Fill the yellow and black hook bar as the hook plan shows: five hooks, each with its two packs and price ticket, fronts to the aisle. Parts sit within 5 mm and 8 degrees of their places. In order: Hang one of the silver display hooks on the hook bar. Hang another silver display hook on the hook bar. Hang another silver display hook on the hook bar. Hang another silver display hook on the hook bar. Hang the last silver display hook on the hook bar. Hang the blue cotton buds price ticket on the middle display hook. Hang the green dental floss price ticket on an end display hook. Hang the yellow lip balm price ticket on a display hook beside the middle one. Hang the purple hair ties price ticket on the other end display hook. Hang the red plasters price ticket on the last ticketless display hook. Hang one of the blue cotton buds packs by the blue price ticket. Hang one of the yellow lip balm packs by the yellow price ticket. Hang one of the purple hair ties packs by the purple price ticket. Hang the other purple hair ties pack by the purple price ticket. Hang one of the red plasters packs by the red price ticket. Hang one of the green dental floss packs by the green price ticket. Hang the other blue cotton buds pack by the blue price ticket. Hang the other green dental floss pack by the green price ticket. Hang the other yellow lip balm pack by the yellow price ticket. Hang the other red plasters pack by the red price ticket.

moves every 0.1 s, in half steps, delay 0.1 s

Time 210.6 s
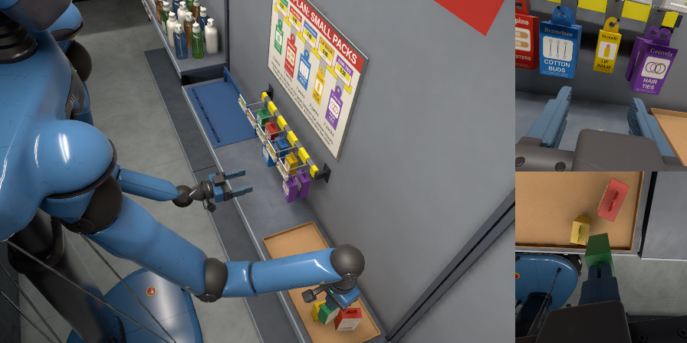C549 R563749358505600500562496422002e485715356 L507766471594500534534500406067e381728457

R456496589502472488500 L474534405500508500500
R453500592501472493500 L483526425501508497500
R453500592500470496500 L490518448
R456500593501470497500 L496510474500504500500
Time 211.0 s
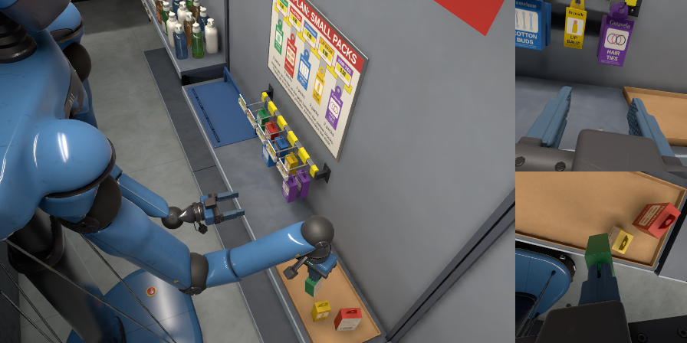C549 R553749378513599502578491437002e474721363 L501773453596499529529500404067e383729461

R456502593501472497500 L501502491
R453500592502472495500
R451498593503470497500 L500498500500500500500
R451500591500470500500
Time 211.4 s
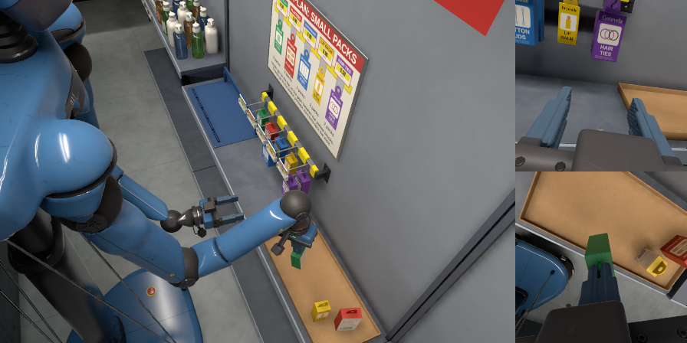C549 R543749399516599506589488456002e467723368 L501774451596500528528500404067e384729461

R451500591499472503500
R453500592499472503500
R453502592501470502500
R452510589498470505500
